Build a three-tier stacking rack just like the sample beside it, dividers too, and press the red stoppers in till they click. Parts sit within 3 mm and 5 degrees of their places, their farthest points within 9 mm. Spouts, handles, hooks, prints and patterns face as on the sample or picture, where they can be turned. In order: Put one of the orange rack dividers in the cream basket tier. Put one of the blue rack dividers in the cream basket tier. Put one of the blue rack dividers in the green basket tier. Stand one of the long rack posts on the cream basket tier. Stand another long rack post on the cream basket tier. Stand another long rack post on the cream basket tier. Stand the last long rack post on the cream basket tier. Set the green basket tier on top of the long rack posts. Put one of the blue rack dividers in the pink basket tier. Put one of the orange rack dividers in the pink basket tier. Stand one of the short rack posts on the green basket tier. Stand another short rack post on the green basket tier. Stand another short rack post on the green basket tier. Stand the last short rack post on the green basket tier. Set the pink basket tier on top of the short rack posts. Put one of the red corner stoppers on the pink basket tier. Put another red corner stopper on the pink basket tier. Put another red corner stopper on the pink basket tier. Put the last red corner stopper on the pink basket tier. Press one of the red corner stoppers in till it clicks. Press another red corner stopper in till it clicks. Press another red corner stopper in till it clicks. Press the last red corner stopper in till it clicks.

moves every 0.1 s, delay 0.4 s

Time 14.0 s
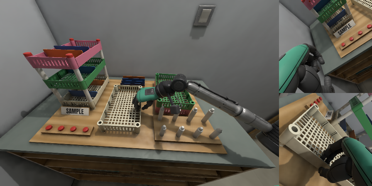C540 R501592329485597519402483506009t515535625i523559626m506559626r490540566l479539560e602566278 L384547260500600499494499400019t517477607i517429607m507456574r490460566l479461560e390551172

Rt503526488i497489494m499487492r500500497l500500498
Rt506540475i496482489m498480486l501500497
R500500498t507543472i496479489m498478485r500500497
R500499494i496479489m498477485r500500497l501501497
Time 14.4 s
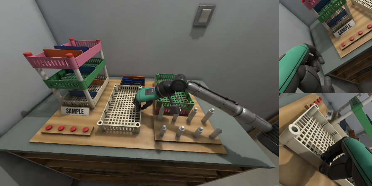C540 R501592329485597520402483506000t515538625i524553626m506553627r490540566l479539560e602566278 L384547260500600499494499400019t517477607i517429607m507456574r490460566l479461560e390551173

R500499490r500500497
R500499488r500500497l500500498
R500499489r500500497l500500498
R499499489
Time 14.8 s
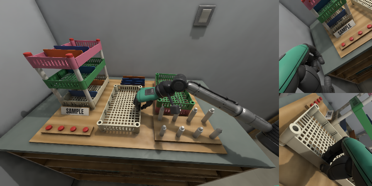C540 R501592328485597519402483506000t515542623i522553625m506553625r490540563l479539556e603565277 L384547260500600499494499400019t517477607i517429607m507456574r490460566l479461560e390551172

R499499492t506541474r500501497l500501498
R500500495
hold
Rr499501499l500501499
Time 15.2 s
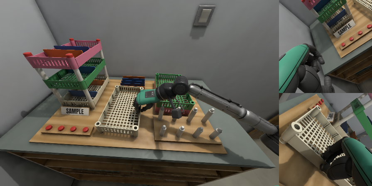C540 R501592325485597520402483506000t515542623i524553625m506553625r491540559l479540554e604565276 L384547260500600499494499400019t517477607i517429607m507456574r490460566l479461560e390551172

hold
Rt504532482i496483492m499482489
Rt501512496i498494498m500494497r501500500
Rt501499500i502500500m501500500l500499501
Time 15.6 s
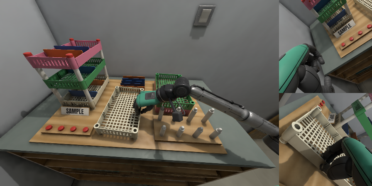C540 R501592323485597520402483506000t515542623i524553625m506553625r490541557l478541552e605565275 L384547260500600499494499400019t517477607i517429607m507456574r490460566l479461560e390551172

Rt501499500i505501500m500501500
R500499500t500499500i502502500m499502500
Rt500499500i501502500m499502500
Rt500495500i501506500m500507500r500499502l501500501
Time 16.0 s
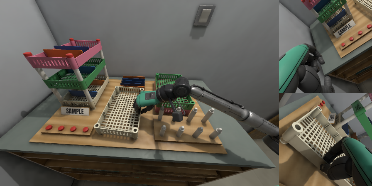C540 R501592323485597519402483506000t516539624i523555625m507554626r491541557l478541552e605565275 L384547260500600499494499400019t517477607i517429607m507456574r490460566l479461560e390551172

Rt500493500i500505500r500498503l500500503
Rt500495500m501504499r499499506l500499503
Rr499500504
Rt500498500i500502500m500502500r499500502l500500502
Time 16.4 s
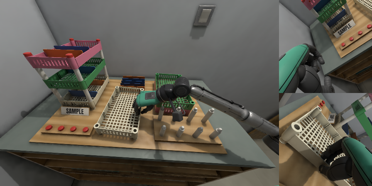C540 R501591323485597520402483506008t516536624i524559625m506559626r491541558l478541553e605565275 L384547260500600499494499400019t517477607i517429607m507456574r490460566l479461560e390551173

R500498500i500502500r500500502l500500502
R500494500t499500500i499500500m499500500r500500504l501499504
R500485500499504500500t500507499i499496499m500496499r500500503l501499502
R499476500499508501500t500501500i500498500m500498500l501500502
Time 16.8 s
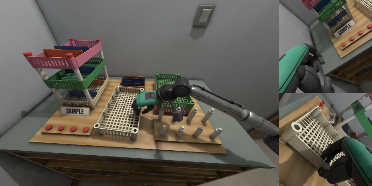C540 R501591323485597520402483506014t516532624i524561625m506561625r490540562l478540556e605565275 L384547260500600499494499400019t517477607i517429607m507456574r490460566l479461560e390551172

R499465503498513501500t501508498i500497499m500496499l501500500
R498460506497517501500t500498501i501501501m500501501l500500501
R497464513497519501500e491487516
R496474520497520501500e488489517
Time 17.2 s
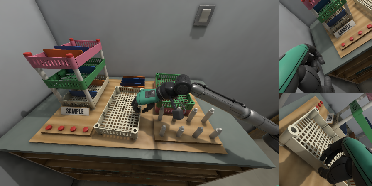C540 R501586323485597520402483511010t515535624i523560625m506560625r490540566l479539559e605564276 L384547260500600499494499400019t517477607i517429607m507456574r490460566l479461560e390551172

R495484527497520501500m500501500
R493490530498520501500t500499500
R493493532498520501500
R493493532497520501500
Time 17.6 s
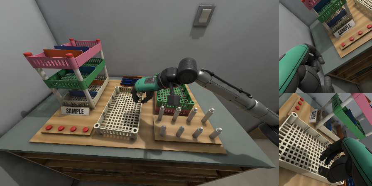C540 R500572328489598519408483536012t515534624i524561626m506561626r490540566l479539560e601559282 L384547260500600499494499400019t517477607i517429607m507456574r490460566l479461560e390551173

R494493532497520501500
R494494532498520501500
R494494532498520501500
R494496531498520501500
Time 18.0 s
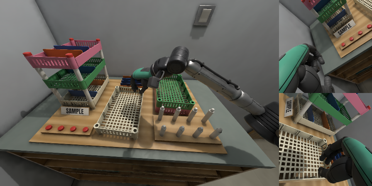C540 R498569340492598517422483561013t515533624i524561626m506561626r490540566l479539560e593558289 L384547260500600499494499400019t517477607i517429607m507456574r490460566l479461560e390551172

R494500529497520500500
R494506528497520500500
R494512526498520501500
R495518523498520501500
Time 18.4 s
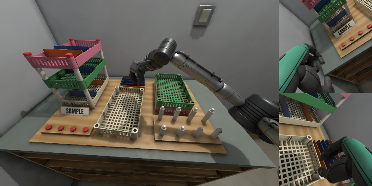C540 R495567353496599515443485581013t515533624i524561626m506561626r490540566l479539560e584556295 L384547260500600499494499400019t517477607i517429607m507456574r490460566l479461560e390551172

R496522521498520501500
R496524521498520501500
R496526521497520501500e477502504
R496525520497519501500e477501504
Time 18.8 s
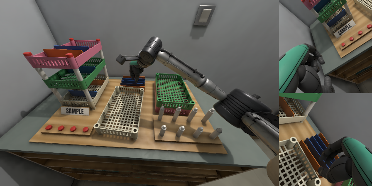C540 R493571364499599511468489594013t515533624i524561626m506561626r490540566l479539560e574556299 L384547260500600499494499400019t517477607i517429607m507456574r490460566l479461560e390551172

R497520516498516500500e480500503
R498515511499512500500
R499506506
R500502502
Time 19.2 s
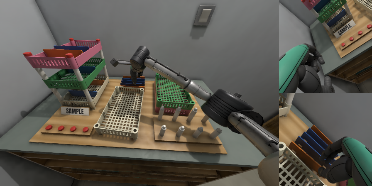C540 R492581372500600507495493600013t515533624i524561626m506561626r490540566l479539560e565557301 L384547260500600499494499400019t517477607i517429607m507456574r490460566l479461560e390551172

hold
hold
R500507499
R500515498
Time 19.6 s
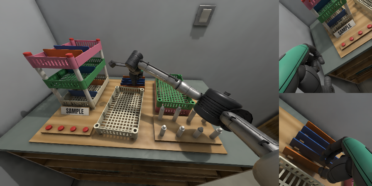C540 R491585375501600506506494600013t515533624i524561626m506561626r490540566l479539560e560557301 L384547260500600499494499400019t517477607i517429607m507456574r490460566l479461560e390551173

R500520499
R500518500t500503500i500496500m500497500
R500511501t500505500i500494500m500495500
R500504501t500505500i500493500m500495500
R500500501t500505500i499493500m500494500
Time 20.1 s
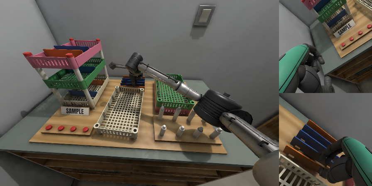C540 R491589374501600506506494600013t515533624i524561626m506561626r490540566l479539560e561560301 L384547260500600499494499400019t517477607i517429607m507456574r490460566l479461560e390551172

R500498501t500505500m500494500
R500489500t500501500i499497499m500499500
R500478499t501509497i499494498m500498498r500500499l500500499
R499464492500501500500t502517493i498492496m500495496r500500497l501500497
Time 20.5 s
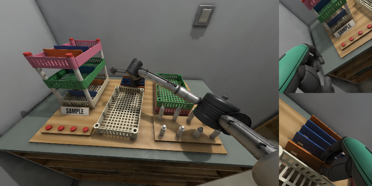C540 R491593375501600506506494600002t515538625i524554626m506555626r490540566l479539560e561561300 L384547260500600499494499400019t517477607i517429607m507456574r490460566l479461560e390551172

R497457483500502500500t502522490i498492496m500492495
R494461468500503500500t503521491r500500497l501501497e502487503
R492471456499503500500r500500497l501500497
R491485449498503500500t503520492m499494497l500500498
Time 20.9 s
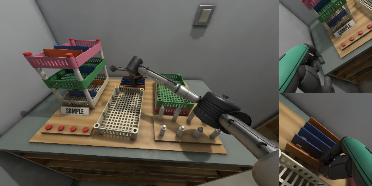C540 R491585374501600506506494600000t515538625i523550626m506554625r490540565l479539559e560558301 L384547260500600499494499400019t517477607i517429607m507456574r490460566l479461560e390551172

R491496449498503500500i498492496r500500497l500500498
R493505459499503500500
R495509471i499494497r500501497l500501498
R498508485499501499500
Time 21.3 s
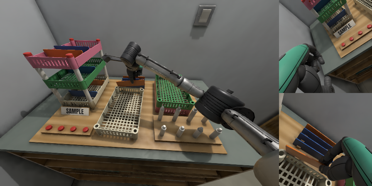C540 R489573361501600506510494599000t515538624i523550625m507552624r490540561l479539555e561556302 L384547260500600499494499400019t517477607i517429607m507456574r490460566l479461560e390551172

hold
Rt504521492i498495497m499492496r500501499l500501498
hold
hold
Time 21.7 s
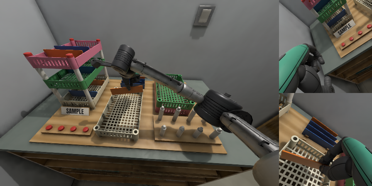C540 R486575346501600506513494599000t514538624i524549625m507553624r490540558l479540553e561559301 L384547260500600499494499400019t517477607i517429607m507456574r490460566l479461560e390551173

R500500500499503502500i498495497r499501499
R499502500499506503500
R499504499499509505500
R499505498498511505500e497503499
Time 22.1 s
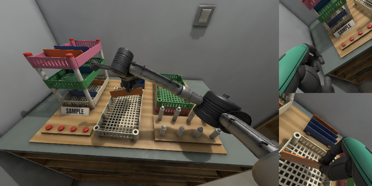C540 R486576346501600505513495599000t514539624i524549625m507553625r490541557l478541551e560559301 L384547260500600499494499400019t517477607i517429607m507456574r490460566l479461560e390551172

R500505499498510505500
R500505499499508504500
R500507499
R500509499
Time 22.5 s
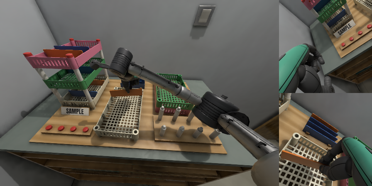C540 R486577345497600504523497597000t514539624i523550625m507553624r490542556l478541551e559561300 L384547260500600499494499400019t517477607i517429607m507456574r490460566l479461560e390551172

R500510500
R500509500
R500505500
hold
